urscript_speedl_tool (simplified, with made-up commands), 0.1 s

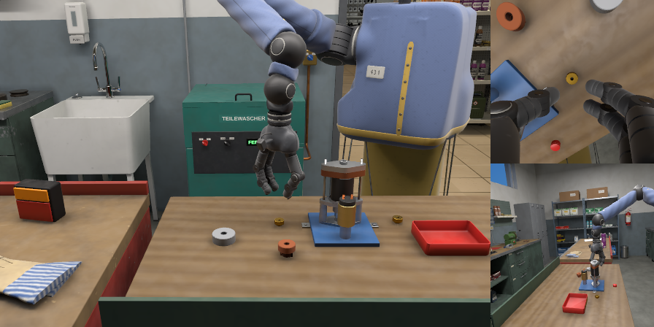R 81 467 1085, 0 100 0, -72 0 69, 33, tips 0 -29 176, 15 27 178, -15 27 178. Base. Camera 578, -1 34 94, 100 2 0

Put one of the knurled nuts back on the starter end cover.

speedl(in_tool([0.001, 0.010, 0.150, -0.01, 0.02, -0.58]), a=5)
rq_move(199)
set_thumb([0.000, 0.000, 0.000])
set_index([0.000, 0.000, 0.000])
set_middle([0.000, 0.000, 0.000])
set_base([0.000, 0.000, 0.00])
